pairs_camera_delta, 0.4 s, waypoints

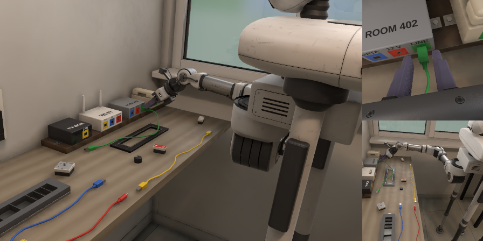R -133 -68 1445, -71 46 53, 45 -28 85, 28. Base. Camera 519, 8 -93 -35

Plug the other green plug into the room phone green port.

position x=-10 y=-6 z=-69 rotation rx=+0.3 ry=-8.8 rz=-4.1 | base forward=+0 left=+0 turn_left=+0.0
